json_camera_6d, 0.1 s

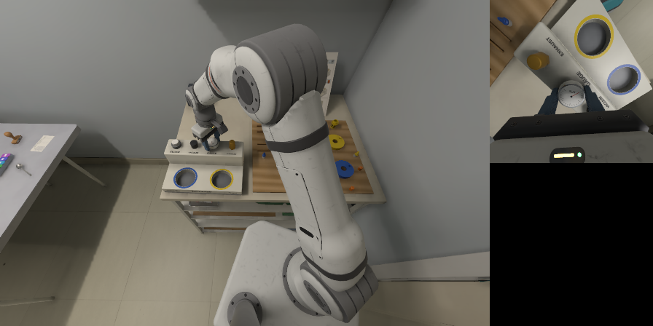R -131 -79 741, 1 54 84, -63 65 -42, 49. Base. Head 20 57. Camera 717, 0 -54 -84
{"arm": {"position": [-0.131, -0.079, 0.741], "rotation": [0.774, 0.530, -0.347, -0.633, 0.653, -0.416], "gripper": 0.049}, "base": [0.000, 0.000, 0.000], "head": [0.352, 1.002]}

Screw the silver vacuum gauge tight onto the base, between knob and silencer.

{"arm": {"position": [-0.131, -0.079, 0.740], "rotation": [0.780, 0.524, -0.343, -0.626, 0.658, -0.419], "gripper": 0.063}, "base": [0.000, 0.000, 0.000], "head": [0.352, 1.002]}
